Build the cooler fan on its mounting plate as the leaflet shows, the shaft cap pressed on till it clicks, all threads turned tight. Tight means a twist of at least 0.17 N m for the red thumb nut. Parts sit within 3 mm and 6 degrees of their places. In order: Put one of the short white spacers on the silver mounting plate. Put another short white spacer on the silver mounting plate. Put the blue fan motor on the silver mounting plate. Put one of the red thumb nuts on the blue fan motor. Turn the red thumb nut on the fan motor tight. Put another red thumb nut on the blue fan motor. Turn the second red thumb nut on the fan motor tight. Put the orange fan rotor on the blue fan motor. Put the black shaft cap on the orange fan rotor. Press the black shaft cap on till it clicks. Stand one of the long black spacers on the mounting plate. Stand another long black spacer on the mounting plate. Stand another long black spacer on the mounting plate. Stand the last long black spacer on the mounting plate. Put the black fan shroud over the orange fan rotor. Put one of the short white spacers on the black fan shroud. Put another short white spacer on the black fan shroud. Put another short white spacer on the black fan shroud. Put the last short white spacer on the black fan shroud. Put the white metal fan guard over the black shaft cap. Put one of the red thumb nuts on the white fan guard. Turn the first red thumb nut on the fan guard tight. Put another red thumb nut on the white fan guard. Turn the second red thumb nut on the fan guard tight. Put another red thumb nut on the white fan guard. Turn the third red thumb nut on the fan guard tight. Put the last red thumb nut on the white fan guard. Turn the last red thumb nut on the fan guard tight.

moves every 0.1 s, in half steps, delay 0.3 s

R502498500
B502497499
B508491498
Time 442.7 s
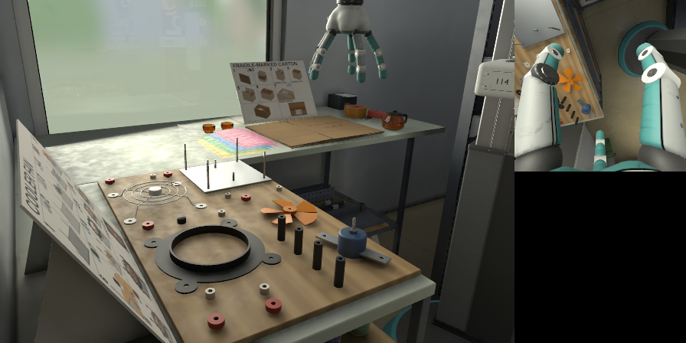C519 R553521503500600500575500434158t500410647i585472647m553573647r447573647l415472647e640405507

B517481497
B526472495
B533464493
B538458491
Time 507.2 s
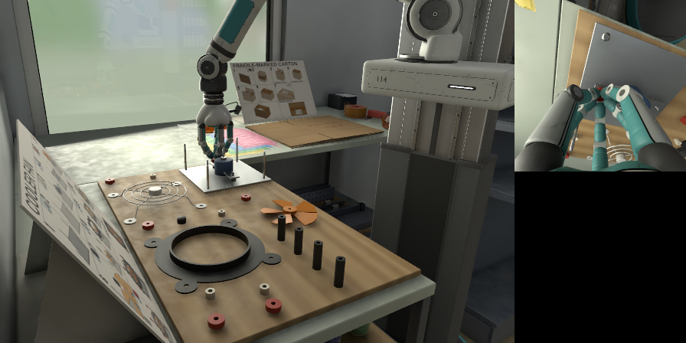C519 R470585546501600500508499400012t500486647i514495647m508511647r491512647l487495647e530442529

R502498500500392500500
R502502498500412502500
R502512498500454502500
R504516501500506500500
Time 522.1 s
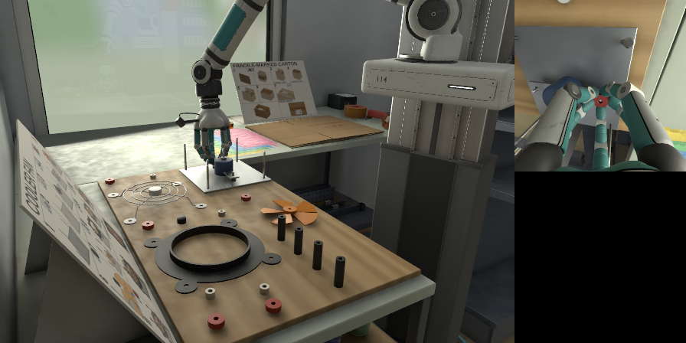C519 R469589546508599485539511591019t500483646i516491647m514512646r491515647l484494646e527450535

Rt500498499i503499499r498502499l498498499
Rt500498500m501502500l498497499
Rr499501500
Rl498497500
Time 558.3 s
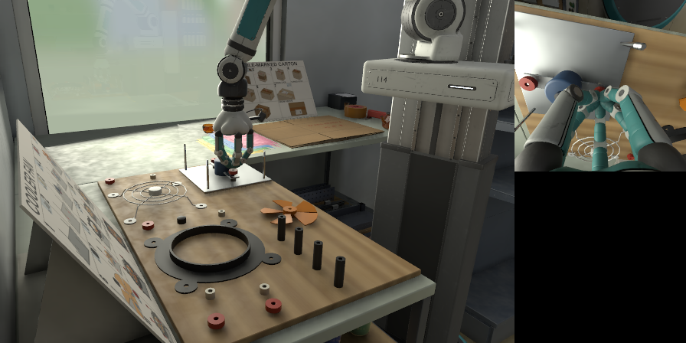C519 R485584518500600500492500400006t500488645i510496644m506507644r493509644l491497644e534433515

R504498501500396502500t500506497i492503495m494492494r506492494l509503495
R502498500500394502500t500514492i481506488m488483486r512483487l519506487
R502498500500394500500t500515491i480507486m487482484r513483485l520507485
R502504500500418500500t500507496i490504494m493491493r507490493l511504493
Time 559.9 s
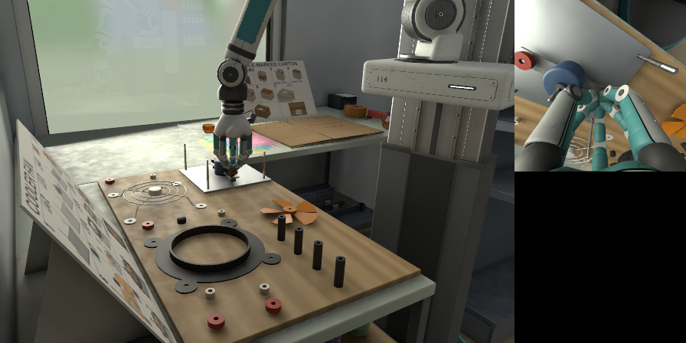C519 R485587519499600500488500401001t500489643i508496642m504505642r494507642l493497642e533434515

R502506498500610500500t500515490m488484485r513483485
R502506498500610500500t500515491i481508486r513484486l519507486
R502506498500610500500m488485486l518507486
R502506498498610500500t500514492i482508487r512485487l518507487
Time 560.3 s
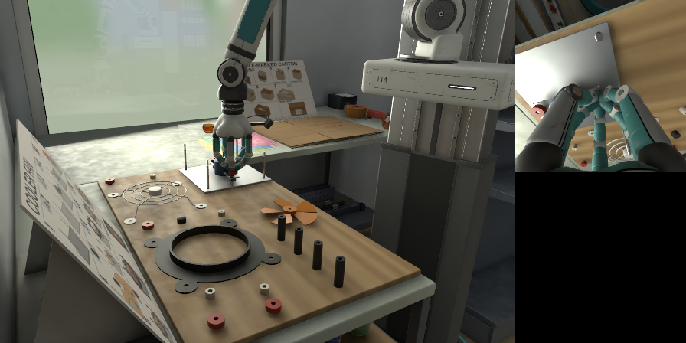C519 R485587519500600500427500431001t500489644i508495642m504505642r494507643l493497642e533434515

R502506498498610500500t500513492i483507488m489486488l517507488
R500506498500610500500t500512493i485507489m490487489r511487489l515506489
R500506498500610500500t500511493i486506490m491488490r510488490l514506490
R500506498500610500500t500510494i487506491m492489491r509489491l513505491
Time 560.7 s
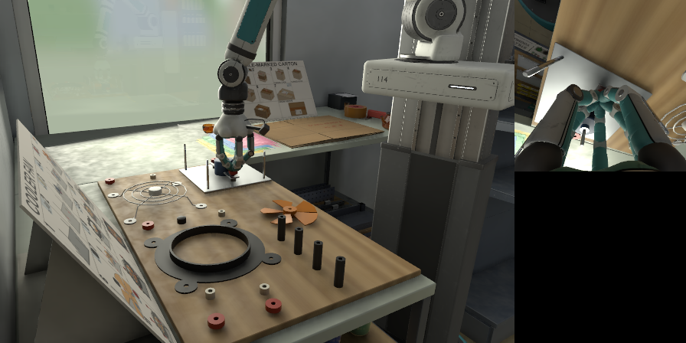C519 R485587519500600500401500513001t500489644i509496643m504505643r494507643l493497643e533434515

R500506500500612500500t500509495i488506492m492490492r509489492l512505492
R500506500500610500500r508490492
R500506500500610500500t500508495i489505493m493491493r508490493l511504493
R502506500500610500500m493492493r507491493l510504493
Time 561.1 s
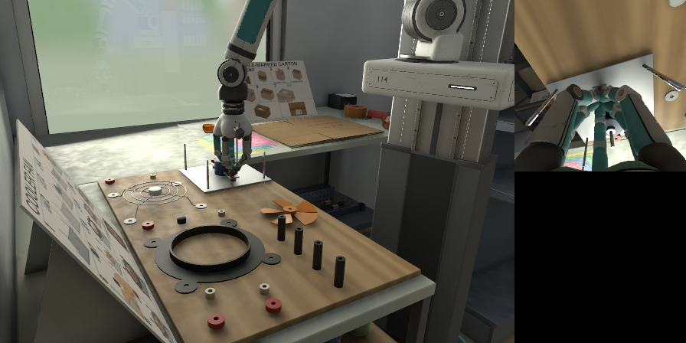C519 R485587519500600500440500580002t500489644i509496643m504505643r494507643l493497643e533434515

R502506500500610502500t500507496i491505494m494493494r507492494l509504494
R502506500500610502500
R502506500500610500500r506492494
R502506500498610500500
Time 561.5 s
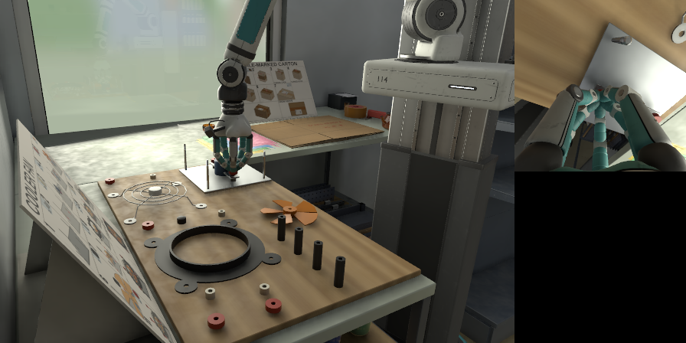C519 R485587518500600500515500599003t500489644i509495643m504505643r494508643l492497643e533434515

R502506500498610500500m494493494
R504506501500612500500
R504506501500602500500
R504506501500562500500
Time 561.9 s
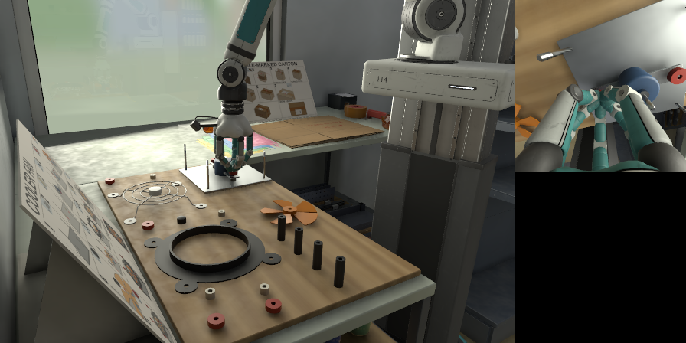C519 R485587518500600500574501567003t500489644i509496643m505506643r494508643l492497643e533434515

hold
Rr507491494
hold
R504504501
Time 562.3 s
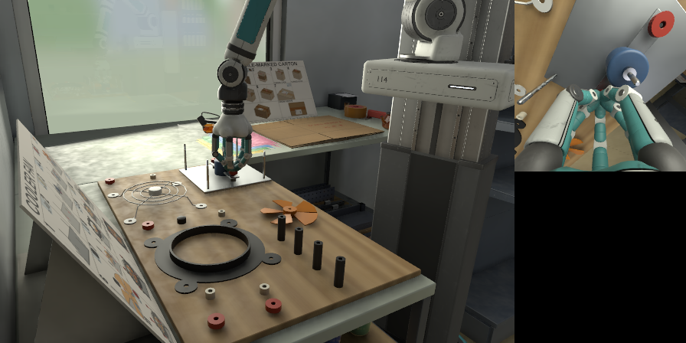C519 R485587519499600500599501517003t500489644i509496643m505506643r494508643l492497643e533434515

R504496501
R504490501500492500500
R504490501500454500500m494492494
R502492500500414500500t500507496i491504495m495493494r506491494l509503495
R502496500500396500500t500497502i504500503m504505503r498503502l494498503
R502498500500394500500
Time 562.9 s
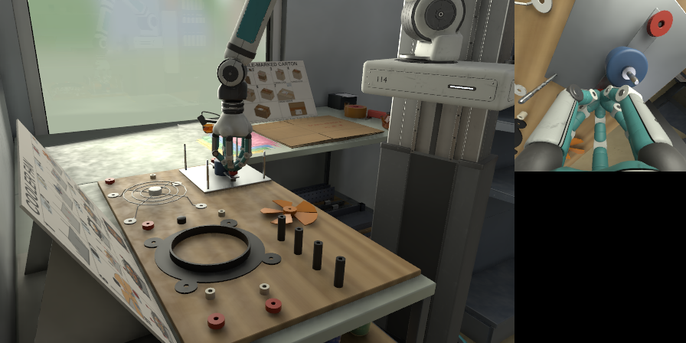C519 R485586519500600500597500523004t500489644i509496643m505506643r494508644l492497643e534433515

R502498500500394500500r498502502
R502498500500392500500
R502498500500392500500l499500501
R502498500500392500500
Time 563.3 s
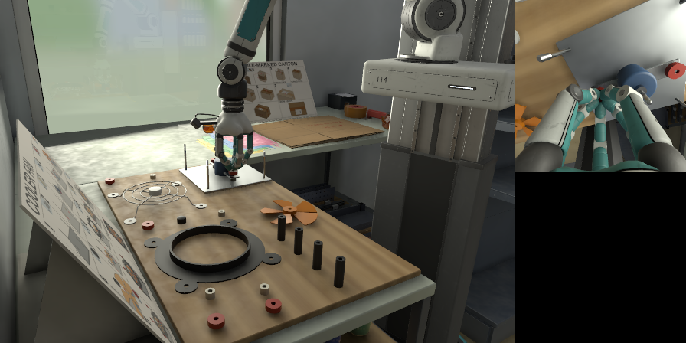C519 R485585519500600500556500583011t500486646i513496646m508510646r492511646l488496645e534433515

R502498500500392502500
R502498500500392502500
R502498500500394500500
R502500500500394500500
